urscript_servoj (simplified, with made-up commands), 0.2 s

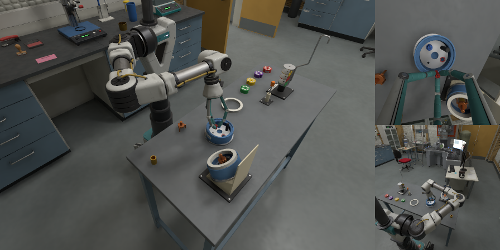R joints 99 40 -89 113 -103 94 -87, 519 -114 94, 29 -12 -95, 88 -34 32, 10, tips 0 -12 199, 10 5 199, -9 5 199. Torso joints 315. Base. Camera 855 -701 767, -46 53 -71, 76 65 0
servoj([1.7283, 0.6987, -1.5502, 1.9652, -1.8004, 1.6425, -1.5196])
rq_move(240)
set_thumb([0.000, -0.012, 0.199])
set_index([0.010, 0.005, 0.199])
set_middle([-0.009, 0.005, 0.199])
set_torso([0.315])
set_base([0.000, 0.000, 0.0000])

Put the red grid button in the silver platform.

servoj([1.7008, 0.6303, -1.5657, 1.9279, -1.8276, 1.6245, -1.4861])
rq_move(255)
set_thumb([0.000, -0.006, 0.197])
set_index([0.000, 0.000, 0.195])
set_middle([0.001, -0.001, 0.196])
set_base([0.000, 0.000, 0.0002])
